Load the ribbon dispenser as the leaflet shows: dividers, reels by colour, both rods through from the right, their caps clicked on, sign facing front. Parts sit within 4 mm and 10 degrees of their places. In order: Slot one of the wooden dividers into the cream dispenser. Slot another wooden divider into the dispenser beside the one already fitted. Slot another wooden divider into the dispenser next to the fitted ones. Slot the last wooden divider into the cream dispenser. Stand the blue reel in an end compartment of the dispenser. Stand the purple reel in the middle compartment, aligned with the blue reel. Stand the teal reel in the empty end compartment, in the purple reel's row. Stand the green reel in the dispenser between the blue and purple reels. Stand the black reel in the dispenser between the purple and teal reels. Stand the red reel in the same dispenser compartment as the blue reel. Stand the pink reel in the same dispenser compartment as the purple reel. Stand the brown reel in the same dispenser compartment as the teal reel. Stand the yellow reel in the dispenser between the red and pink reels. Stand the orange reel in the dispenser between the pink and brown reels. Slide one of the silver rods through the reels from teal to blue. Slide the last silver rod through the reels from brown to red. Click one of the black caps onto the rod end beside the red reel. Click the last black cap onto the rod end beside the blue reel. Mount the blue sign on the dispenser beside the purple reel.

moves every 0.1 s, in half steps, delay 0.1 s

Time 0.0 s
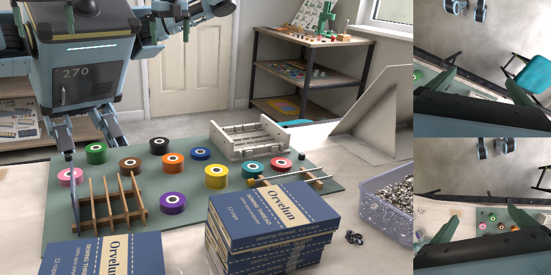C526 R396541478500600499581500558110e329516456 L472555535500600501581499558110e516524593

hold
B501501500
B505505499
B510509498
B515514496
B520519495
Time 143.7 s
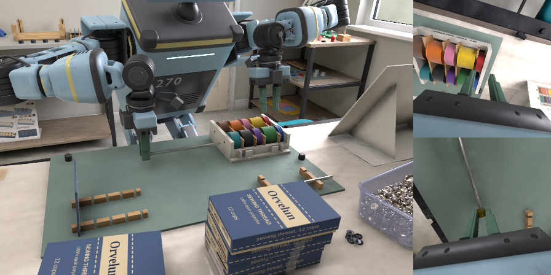C526 R465607435501600500534500406017e388561434 L551594484508598481594499535029e606529542

hold
hold
R506498500
R510496501
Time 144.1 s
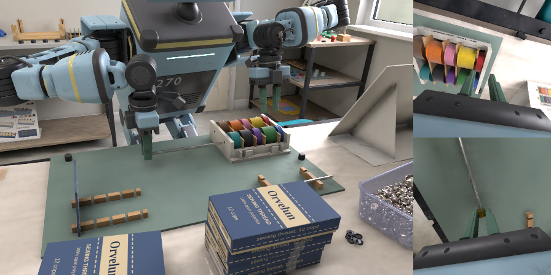C526 R466607435501600500534500406017e389561434 L551594484508598481594499535029e606529542

R511496503
R511498503
hold
hold
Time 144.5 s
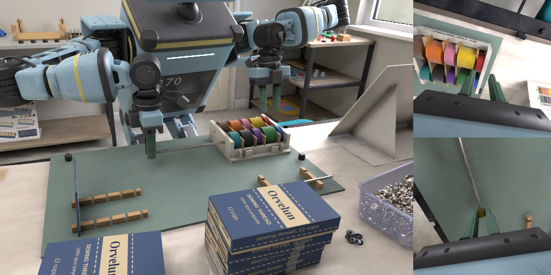C526 R468607436501600500534500406017e391561433 L551594484508598481594499535029e606529542

hold
R510500504
R523500508
R538500515
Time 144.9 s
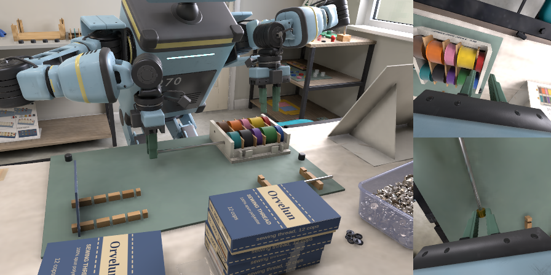C526 R469607436501600500534500406017e392561433 L550594484508598481594499535029e606529542

R551502520
R567502524
R579500528501500499500e582496480
R585498531
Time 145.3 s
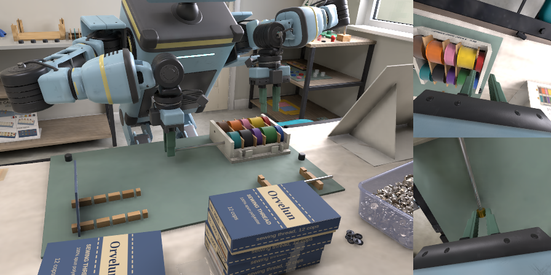C526 R484607442501600500534500406017e408561428 L551594484508598481594499535029e606529542

R586498532
R582500531
R575500527
R558500521
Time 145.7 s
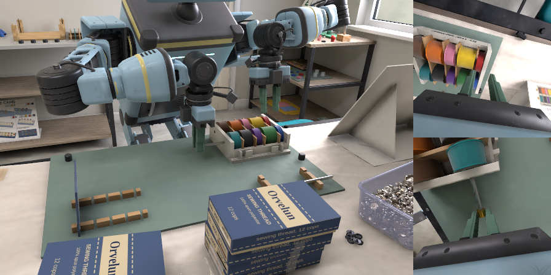C526 R501607448500600501534500406017e428562427 L551594484508598481594499535029e606529542

R544500515
R534498511
R527498510
R524500510
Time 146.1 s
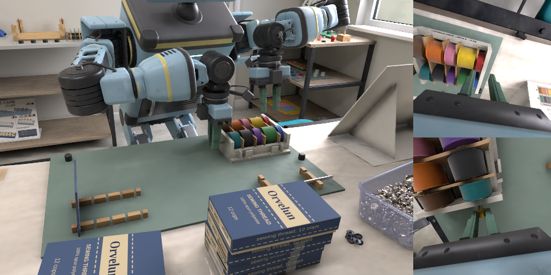C526 R509607451501600500534500406017e435562427 L551594484508598481594499535029e606529542

R523500508
R514500506
hold
hold
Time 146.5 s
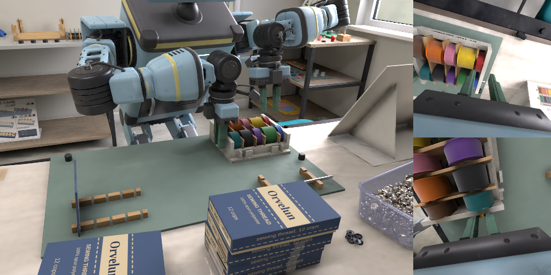C526 R512607452501600500534500406017e439562428 L550594484508598481594499535029e606529542

hold
R503500500500500500513
hold
hold
hold
